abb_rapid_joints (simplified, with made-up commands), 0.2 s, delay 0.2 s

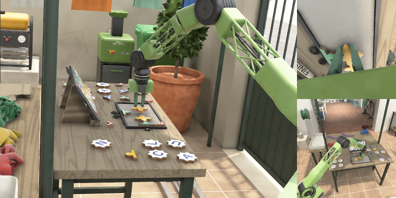R joints 16 52 80 0 48 31, 969 -256 26, 0 0 -100, -73 -68 0, 21. Torso joints 617. Base. Camera -64 1502 699, 47 -83 -29, -85 -51 9
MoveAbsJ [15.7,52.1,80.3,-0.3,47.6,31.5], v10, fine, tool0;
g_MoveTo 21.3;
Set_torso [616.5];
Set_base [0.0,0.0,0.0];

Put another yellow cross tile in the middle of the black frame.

MoveAbsJ [15.7,53.2,80.7,-0.3,46.0,31.5], v30, fine, tool0;
g_MoveTo 9.5;
Set_base [0.0,0.1,0.0];
